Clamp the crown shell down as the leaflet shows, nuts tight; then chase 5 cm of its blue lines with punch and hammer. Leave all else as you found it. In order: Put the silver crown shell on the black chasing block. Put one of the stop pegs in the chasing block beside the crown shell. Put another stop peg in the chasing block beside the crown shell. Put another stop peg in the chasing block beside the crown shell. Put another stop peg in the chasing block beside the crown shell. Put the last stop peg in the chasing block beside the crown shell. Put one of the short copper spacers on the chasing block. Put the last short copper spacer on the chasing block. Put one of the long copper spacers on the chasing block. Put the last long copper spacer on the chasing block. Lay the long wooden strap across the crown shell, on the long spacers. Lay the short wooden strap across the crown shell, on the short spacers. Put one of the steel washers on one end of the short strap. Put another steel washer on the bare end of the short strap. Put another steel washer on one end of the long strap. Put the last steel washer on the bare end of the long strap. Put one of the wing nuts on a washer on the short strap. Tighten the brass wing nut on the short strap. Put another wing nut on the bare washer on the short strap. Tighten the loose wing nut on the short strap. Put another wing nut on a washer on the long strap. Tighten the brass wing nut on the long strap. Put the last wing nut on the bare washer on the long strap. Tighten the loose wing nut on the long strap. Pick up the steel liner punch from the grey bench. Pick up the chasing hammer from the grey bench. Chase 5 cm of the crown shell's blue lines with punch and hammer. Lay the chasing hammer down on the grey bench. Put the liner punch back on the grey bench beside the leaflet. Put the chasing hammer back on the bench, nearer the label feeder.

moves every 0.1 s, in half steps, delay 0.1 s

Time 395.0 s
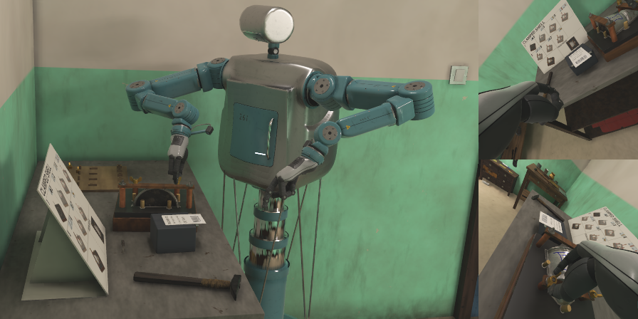C515 R462642719501600500477500403010t511529624i516564625m506544574e419590799 L543635650500600500587500549000t533422595i529390621m505460564e631562677

R500500500500464500500t504496500i499504500
R500496500500464500500e491474514
R500490500500466500500t503496500i500503500
R500480500498474499500i500501500
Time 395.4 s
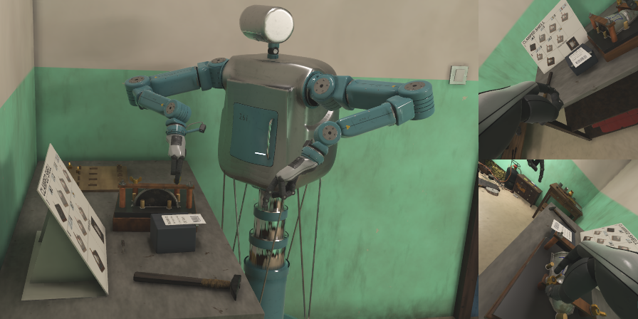C515 R462641719500600500504500400015t515526624i515568625m506544574e417586802 L543635650500600500587500549000t533422595i529390621m505460564e631562677

R500474500t501500500
R500474500500496500500t500501500
R500486500t499501500
R500496500
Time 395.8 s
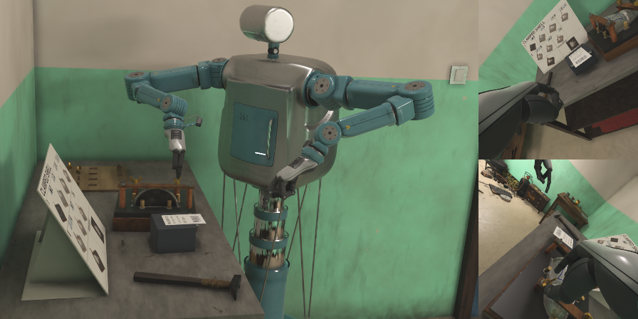C515 R462636719500600500513500401016t516525624i515569625m506544574e416582803 L543635650500600500587500549000t533422595i529390621m505460564e631562677

hold
hold
R486490504500502500500
R470482508500504500500
R441490518500508500500
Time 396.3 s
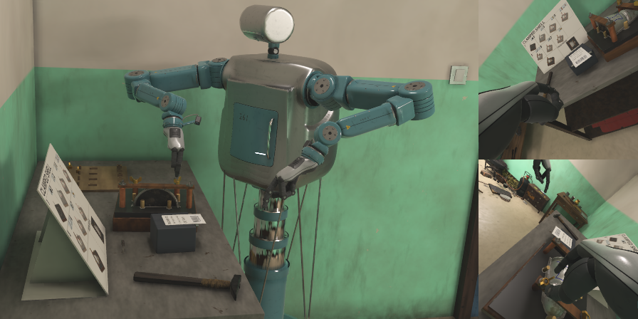C515 R460635720500600500512500401016t515525624i515569625m506544574e416581804 L543635650500600500587500549000t533422595i529390621m505460564e631562677

R415502525500510500500
R401510529500512500500
R398510530500512500500
R396510531500512500500e502484554
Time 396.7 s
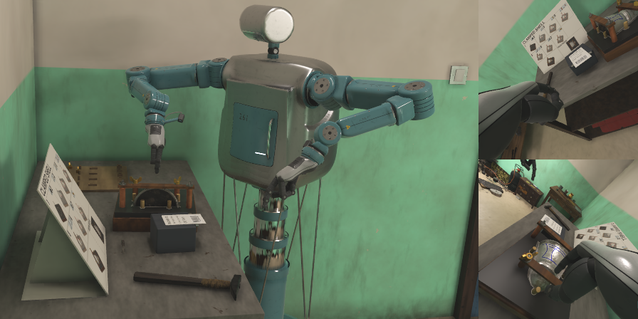C515 R445635724501600500505500400016t515525624i515569625m506544574e415579815 L543635650500600500587500549000t533422595i529390621m505460564e631562677

R396510531500512500500
R396510531500514500500
R396510531502514501500
R396510530502512501500
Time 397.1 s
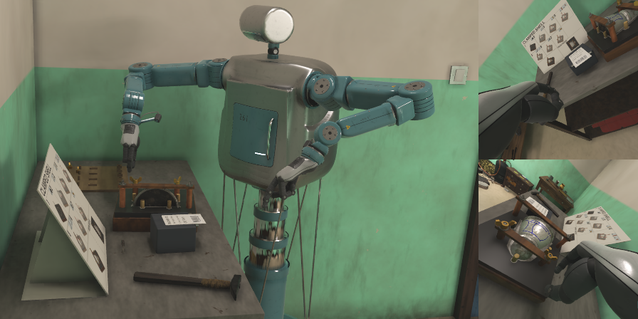C515 R420638732501600500495500400016t515525624i515569625m506544574e416576826 L543635650500600500587500549000t533422595i529390621m505460564e631562677

R398510530500512500500
R396510531500514500500
R396510531499514502500
R396510530499512502500e499500496
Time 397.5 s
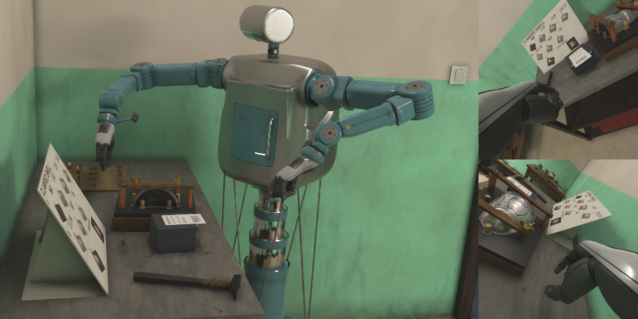C515 R400639737501600500487500401016t515525624i515569625m506544574e417576830 L543635650500600500587500549000t533422595i529390621m505460564e631562677

R398512532500512500500e498500489
R399512535500514500500
R400512539501514503500
R406512550501516503500
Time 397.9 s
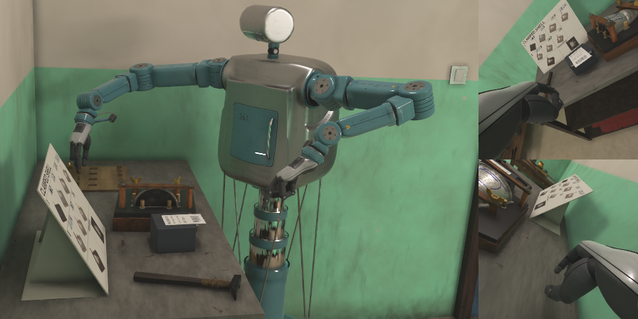C515 R378642744502600500477500403016t515525624i515569625m506544574e416577828 L543635650500600500587500549000t533422595i529390621m505460564e631562677

R417516562500520500500
R431518577500522500500
R444518588501524503500
R463520599501526503500
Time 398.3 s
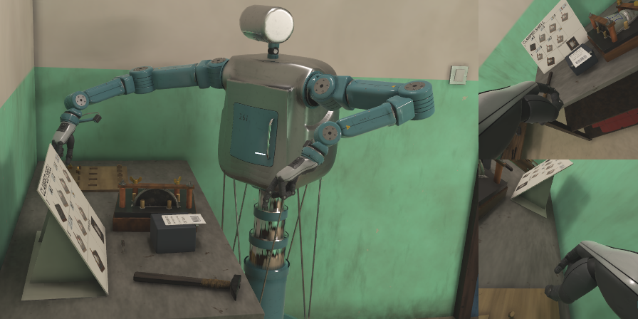C515 R359645759502600500462500407016t515525624i515569625m506544574e417580827 L543635650500600500587500549000t533422595i529390621m505460564e631562677

R483522604499526502500
R497520605500526500500
R507520606500524500500
R512520606500524500500
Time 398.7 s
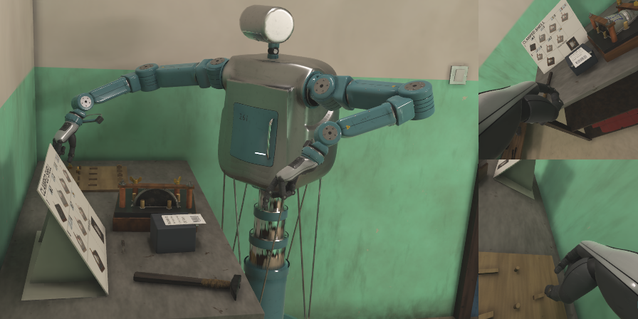C515 R356650781501600500445500416016t515525624i515569625m506544574e420579840 L543635650500600500587500549000t533422595i529390621m505460564e631562677

R514520605500524500500
R514522600500522500500
R513526589500520500500
R509534560500514500500
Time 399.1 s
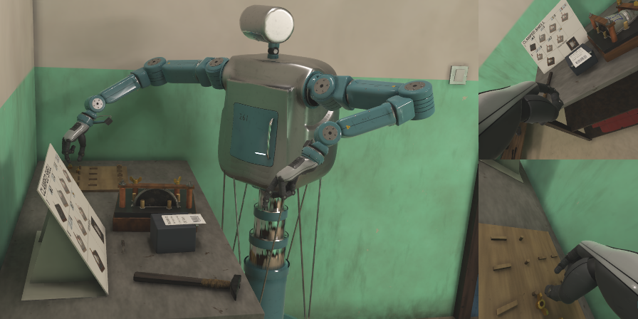C515 R358654803500600500432500427016t515525624i515569625m506544574e427575854 L543635650500600500587500549000t533422595i529390621m505460564e631562677

R505536529501508498500
R501526509
hold
hold
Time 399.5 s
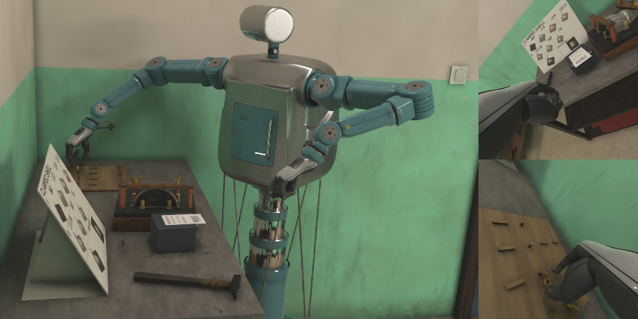C515 R359660809501600500428500430016t515525624i515569625m506544574e428575856 L543635650500600500587500549000t533422595i529390621m505460564e631562677

hold
R500512500499498502500t500504500i500496500
R500522500501496503500
R500524500502496501500t500504500i500496500
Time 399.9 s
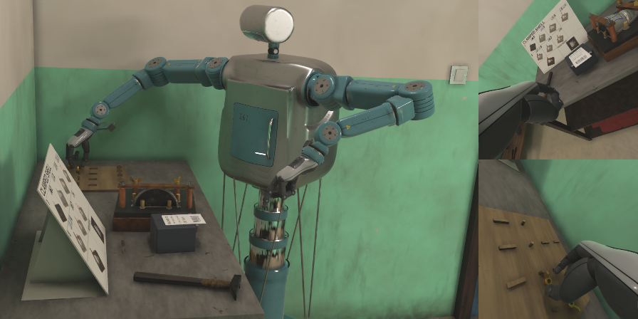C515 R359661809500600500429500430015t515526624i515568625m506544574e428575856 L543635650500600500587500549000t533422595i529390621m505460564e631562677

R500520500500496500500t500503500i500496500
R502514501t500503500i500496500
R500508500t500503500i500496500
Rt500503500i500495500
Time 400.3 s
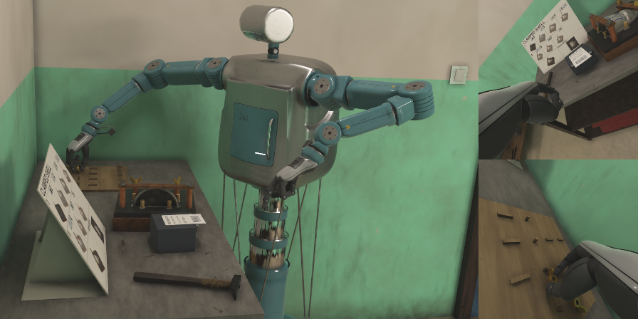C515 R359665809500600500431500428007t515531624i516562625m506544574e427577854 L543635650500600500587500549000t533422595i529390621m505460564e631562677

Rt499503500i500495500
Rt500499500i500499500
Rt501504499i501496498m500500499
Rt501508498i501492497m500500497
Rt501510497i502491497
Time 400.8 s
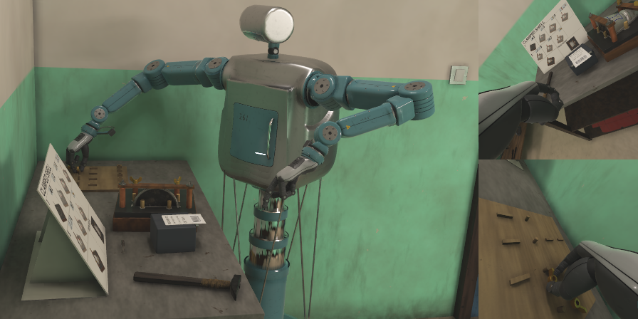C515 R359666809500600500430500428005t515532624i516559625m506544574e427578854 L543635650500600500587500549000t533422595i529390621m505460564e631562677

Rm500500497
Rt500510497i501491497m500500497
Rm500500497
R500490500t501510497m500500497
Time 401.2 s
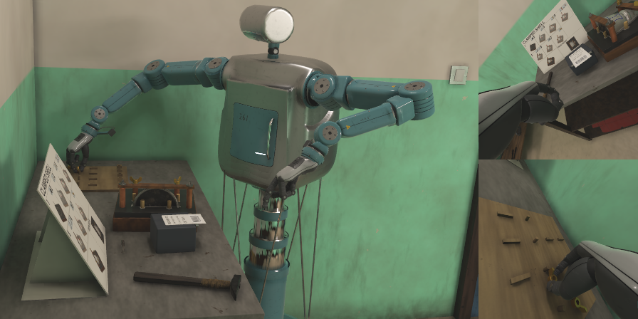C515 R359666809500600500430500428003t515533624i516558625m506544570e427578854 L543635650500600500587500549000t533422595i529390621m505460564e631562677

R500470500
R500450483m500500497
R499438453
R497444425500498500500m500500497
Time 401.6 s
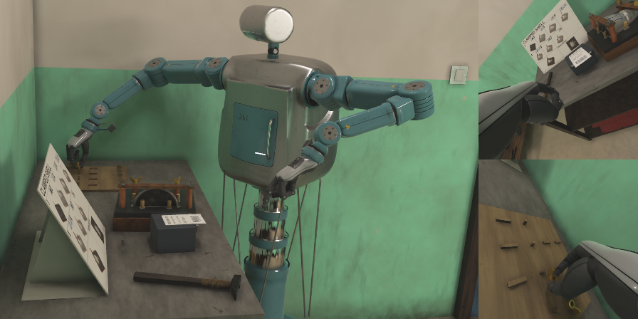C515 R359660808500600500431500428003t515533624i516558625m506544567e428575856 L543635650500600500587500549000t533422595i529390621m505460564e631562677

R495458405
R495470394m500501497
R494474390
R496474391500498500500
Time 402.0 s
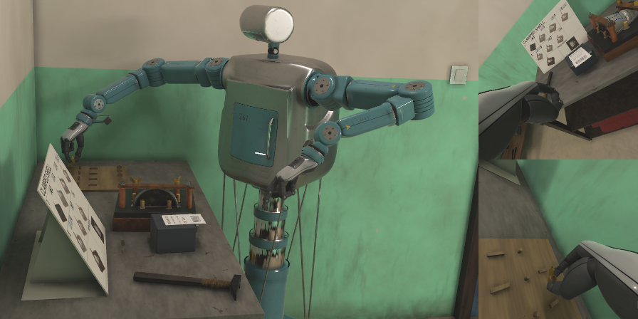C515 R359651792500600500431500427003t515533624i516559625m506544564e425576851 L543635650500600500587500549000t533422595i529390621m505460564e631562677

R498474391
R503474393
R510474391499498502500e478504435
R518474394e479498433
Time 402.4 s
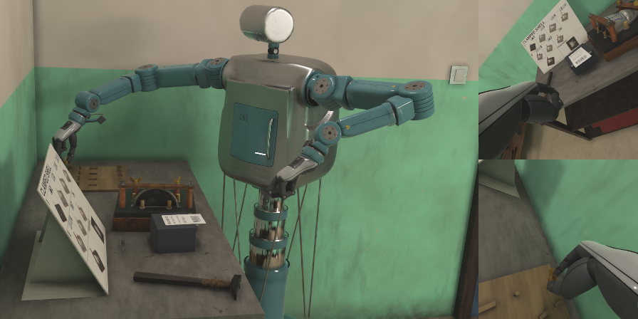C515 R358646769500600500432500427004t515533624i516559625m506545563e419580837 L543635650500600500587500549000t533422595i529390621m505460564e631562677

R528474395
R537474399
R547474402500498500500
R555476409
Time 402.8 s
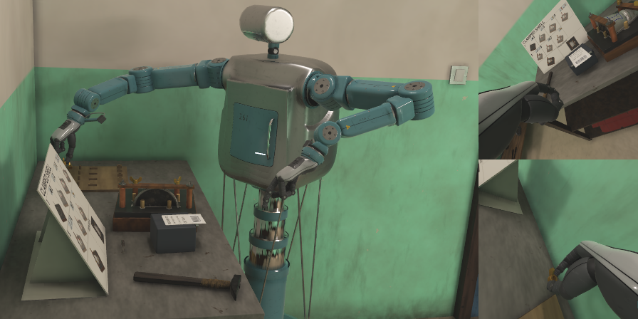C515 R363640746500600500432500426004t515533624i516559625m506545563e416580824 L543635650500600500587500549000t533422595i529390621m505460564e631562677

R563476412
R571478419500498500500
R578478423
R581478427e500492451
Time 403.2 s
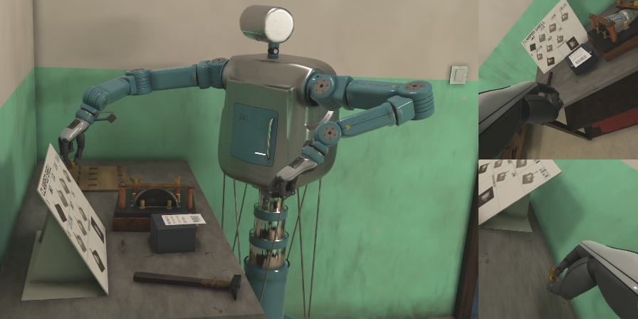C515 R377635725500600500433500425004t515533624i516559625m506545563e415580813 L543635650500600500587500549000t533422595i529390621m505460564e631562677

R585478428e502488446
R586480430500498500500
R585480432
R583480432
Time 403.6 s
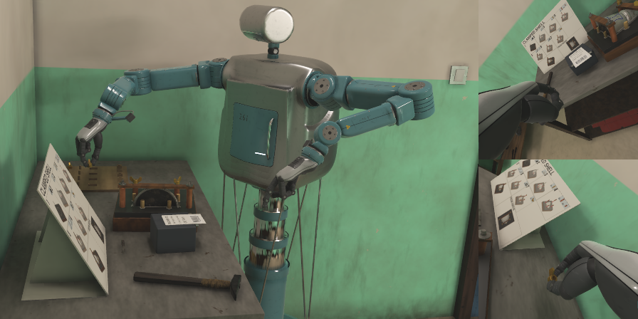C515 R393630711500600500434500425004t515533624i516559625m506545563e416579801 L543635650500600500587500549000t533422595i529390621m505460564e631562677

R584480430500498500500
R583482432
R583484433e525490428
R565496447
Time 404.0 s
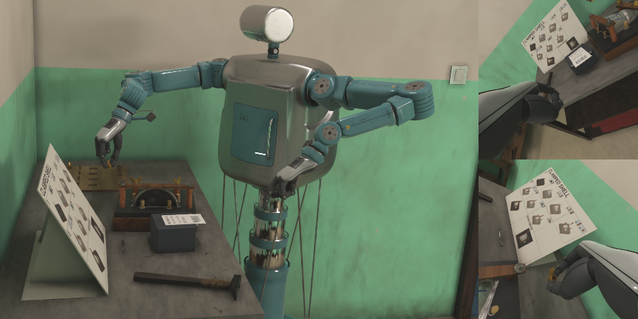C515 R413626695499600500435500424004t515533624i516559625m506545563e420579787 L543635650500600500587500549000t533422595i529390621m505460564e631562677

R538516469
R517526487
hold
R501504498
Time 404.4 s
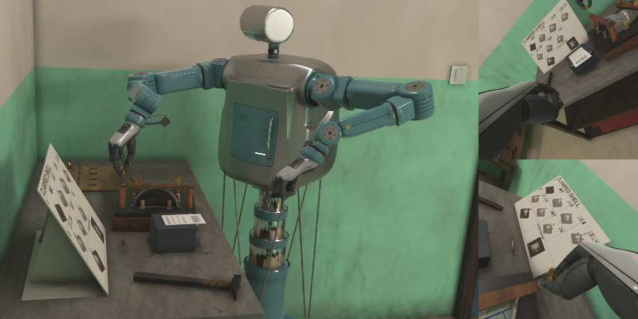C515 R423628687499600500435500424004t516533624i516559625m506545563e423579778 L543635650500600500587500549000t533422595i529390621m505460564e631562677

hold
hold
hold
R499504502
R499510502
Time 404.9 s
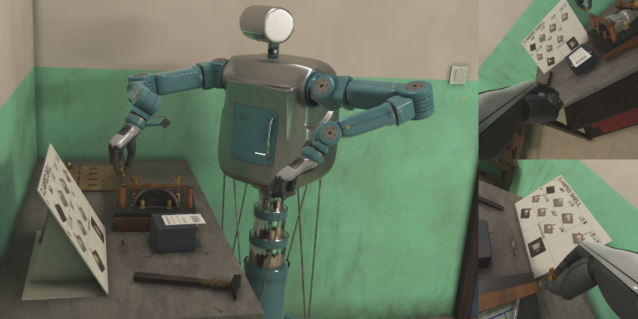C515 R423628687499600500435500424004t516533624i516559625m506545563e424579778 L543635650500600500587500549000t533422595i529390621m505460564e631562677

R499512502
R500512500
R500512500
R500510500
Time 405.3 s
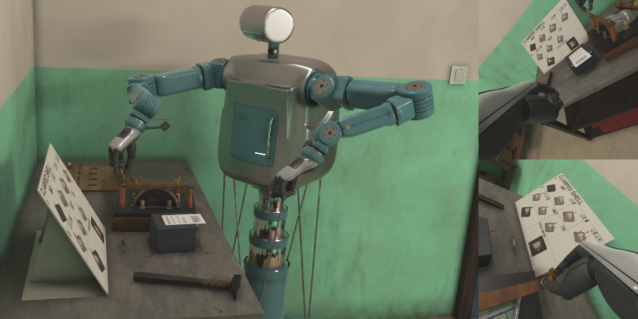C515 R423631687500600500435500424004t516533624i516559625m506545563e424581778 L543635650500600500587500549000t533422595i529390621m505460564e631562677

R500506500
R500504500
R500504500
R500506500
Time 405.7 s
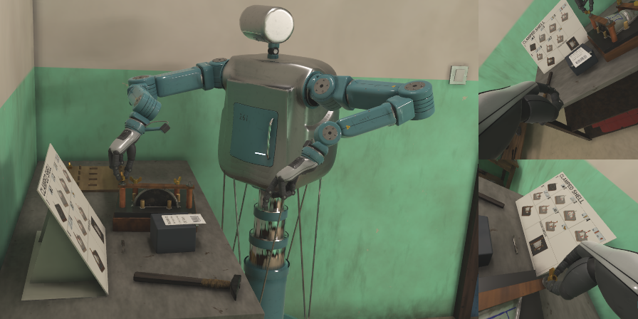C515 R423632687499600500435500424004t516533624i516559625m506545563e424581778 L543635650500600500587500549000t533422595i529390621m505460564e631562677

hold
R500508500
R500510500
R500508500
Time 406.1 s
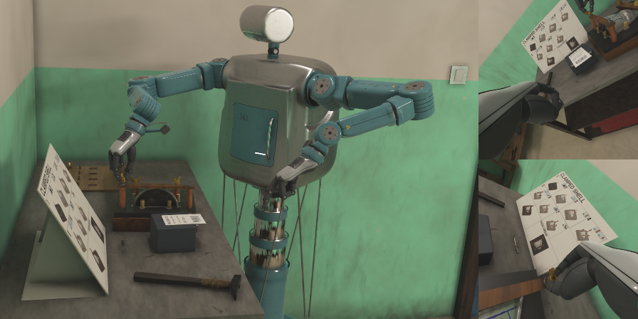C515 R423634687500600500435500424004t516533624i516558625m506545563e424582778 L543635650500600500587500549000t533422595i529390621m505460564e631562677

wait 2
Rt501505499i501496499
Rt500501500i500499500
Rt500499500i500501500
Rt500499500i500502500
Rt500498500i500502500
R500502500t500498500i499503500
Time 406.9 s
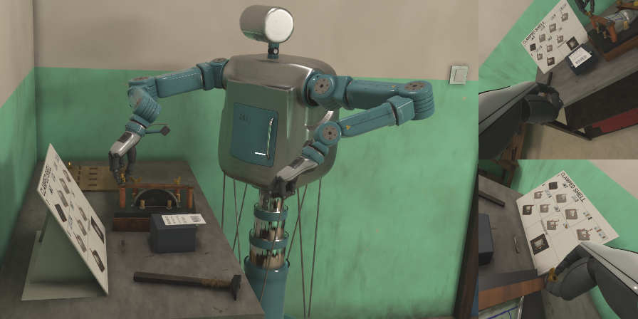C515 R423634687500600500435500424007t515531624i516560625m506545563e424582778 L543635650500600500587500549000t533422595i529390621m505460564e631562677

Rt500492500i499509500m500500502
Rt500491500i500511500m500499507
Ri500509500m500499505
Rm500499507
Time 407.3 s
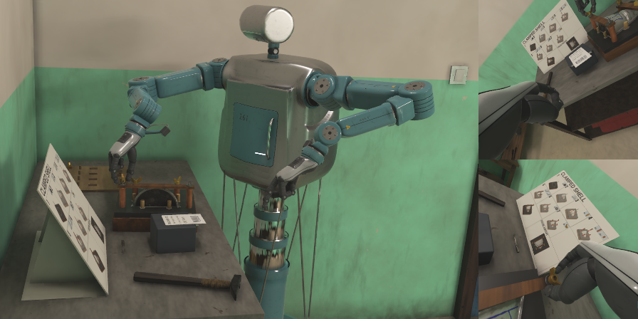C515 R423634687499600500435500424017t515524624i515568625m506545565e424583778 L543635650500600500587500549000t533422595i529390621m505460564e631562677

Rm500500505
Rm500500505
Rm500500502
Rm500500501
R499492502m500500501
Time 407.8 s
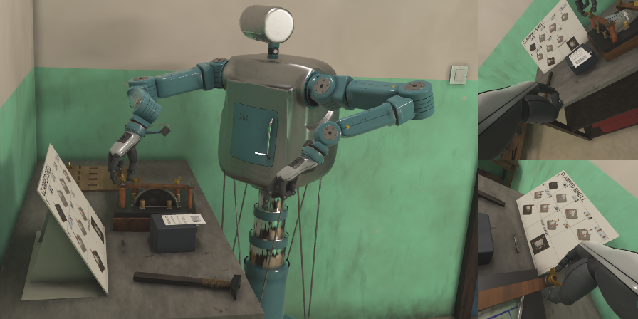C515 R423634687499600500435500424022t515521624i515573625m506544573e424583778 L543635650500600500587500549000t533422595i529390621m505460564e631562677

R503478503
R511472510
R523480525501500498500
R531492534e488492523
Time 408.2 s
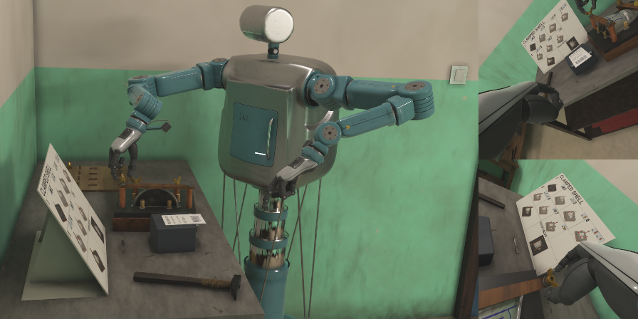C515 R424631688499600500435500424022t515521624i515573625m506543574e423581779 L543635650500600500587500549000t533422595i529390621m505460564e631562677

R530504536
R522510527
R512516515
R505516504
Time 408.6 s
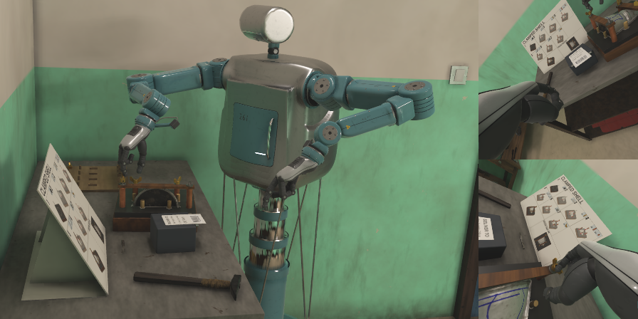C515 R430631695500600500435500424023t515521624i515573625m506543574e421581784 L543635650500600500587500549000t533422595i529390621m505460564e631562677

R502510501
hold
hold
R507496487500498500500
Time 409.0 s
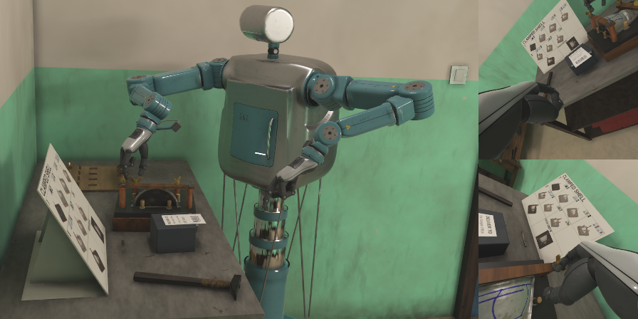C515 R430633696500600500435500424023t515521624i515573625m506543574e421582784 L543635650500600500587500549000t533422595i529390621m505460564e631562677

R510494476500496500500
R506496470500494500500
R495500471500494500500
R483500475500494500500
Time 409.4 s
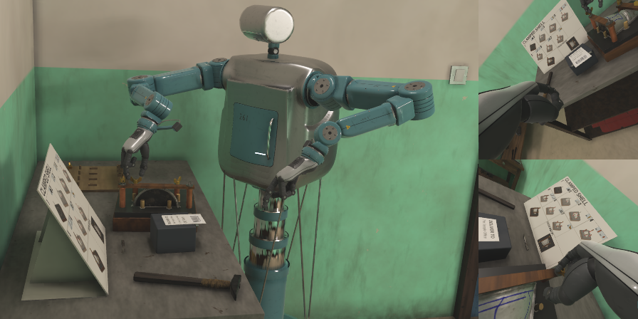C515 R432632692500600500437500423023t515521624i515573625m506543574e423582781 L543635650500600500587500549000t533422595i529390621m505460564e631562677

R475500481
R469500491497496501500
R466502501498494499500i499503501
R468502514500494500500i499504501
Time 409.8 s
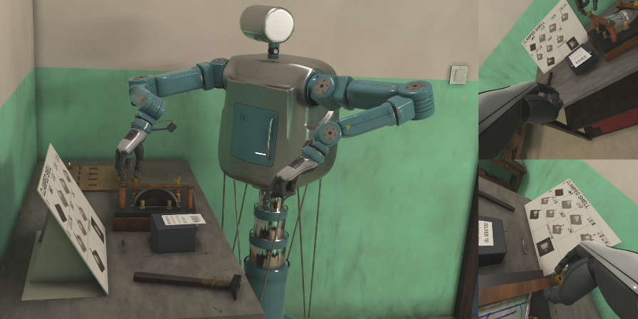C515 R428632688500600500440500420021t515521624i516570625m506543574e424582779 L543635650500600500587500549000t533422595i529390621m505460564e631562677

R473502522500496500500
R485500531500496500500
R494500534500496500500
R508500532500496500500e488494530
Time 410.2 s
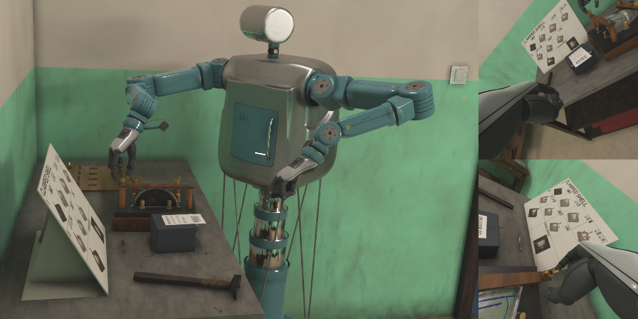C515 R422632691500600500443500418024t515521624i515576626m506544574e421582784 L543635650500600500587500549000t533422595i529390621m505460564e631562677

R518502527500496500500i500497499
R526502517500494500500i500496499
R532502507i500495499
R532500494503494499500i500494499
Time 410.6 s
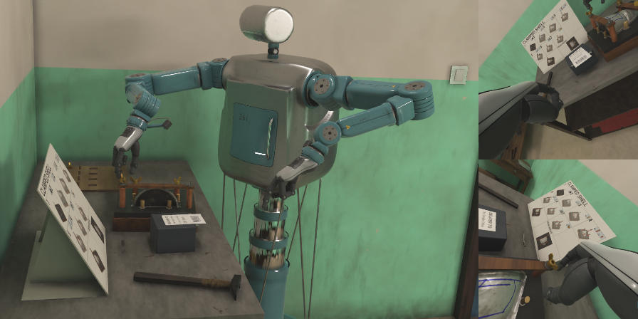C515 R425632697500600499446499416025t515521624i515577626m506544574e419581789 L543635650500600500587500549000t533422595i529390621m505460564e631562677

R529500483
R522498474500494500500i501495500
R516498467498492499500i501496500
R504500465498492499500
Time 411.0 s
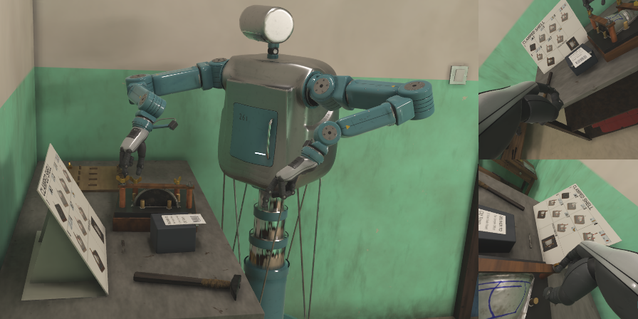C515 R429632696500600501448501415023t515521624i514573625m506543574e420582786 L543635650500600500587500549000t533422595i529390621m505460564e631562677

R493502466500492500500i501501500
R476502477500494500500i501504501
R469500487500494500500i500505501
R466500501500496500500i500506501
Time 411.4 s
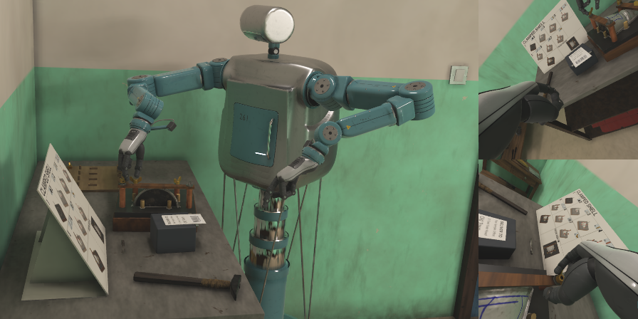C515 R429632689500600500453500412020t515521624i516567624m506543574e422582782 L544635650500600500587500549000t533422595i529390621m505460564e631562677

R467500510500496500500i499506501
R472500520500496500500i499506501
R479500529500496500500e487492531
R493500533500496500500i499502500
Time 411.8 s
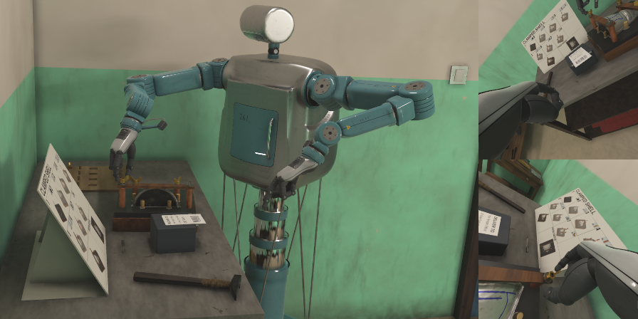C515 R422632690500600500456500410023t515521624i516574626m506544574e421581784 L544635650500600500587500549000t533422595i529390621m505460564e631562677

R506500532500494500500i499499500
R518502527500494500500i499496499
R525502519500496500500i500495499
R531502509500496500500i500494499
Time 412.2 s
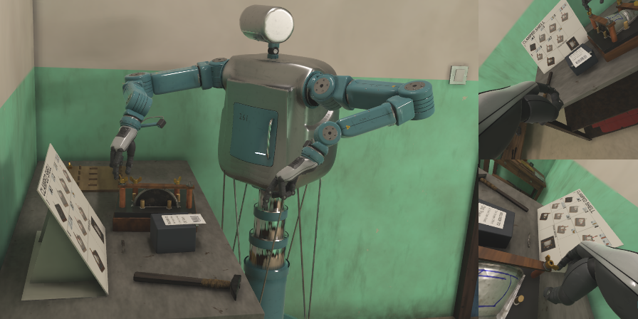C515 R423632696500600500459500409025t515521624i514578626m506544574e419581791 L543635650500600500587500549000t533422595i529390621m505460564e631562677

R533500497500494500500i501494499
R531500485501494498500i501494500
R526500475501494498500i502494500
R515500469500492500500
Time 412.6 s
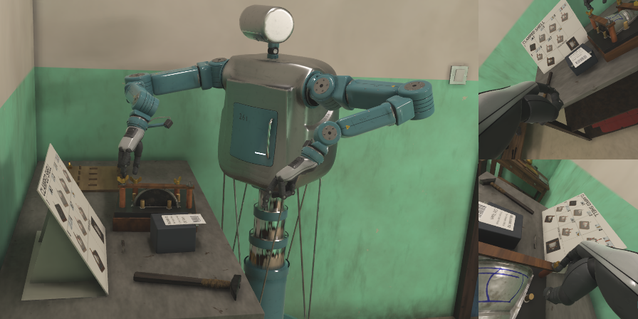C515 R428633697500600500462500408023t515521624i514574625m506543574e419581790 L543635650500600500587500549000t533422595i529390621m505460564e631562677

R506500466500492500500
R492500468500494500500i501501500
R478500473500494500500i500504501
R469500485500494500500i500506501
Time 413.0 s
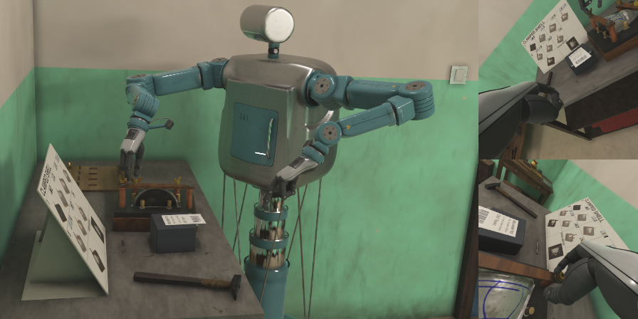C515 R429632691500600500466500406019t515521624i516566624m506543574e421582785 L544635650500600500587500549000t533422595i529390621m505460564e631562677

R465500496500496500500i499507501
R468500508500496500500i499506500
R470500519500496500500
R479502529500496500500i499503500e488494530
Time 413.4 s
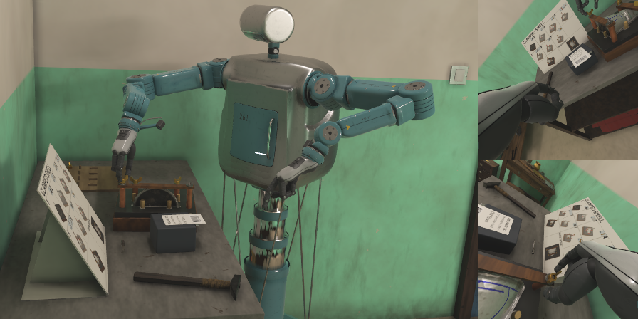C515 R424632689500600500469501405021t515521624i516571625m506544574e421581785 L544635650500600500587500549000t533422595i529390621m505460564e631562677

R489502532500496500500i499501500e487490531
R501500532500494500500i499499500e489496532
R514500528500494500500i499497500
R524500521500496500500i499496500
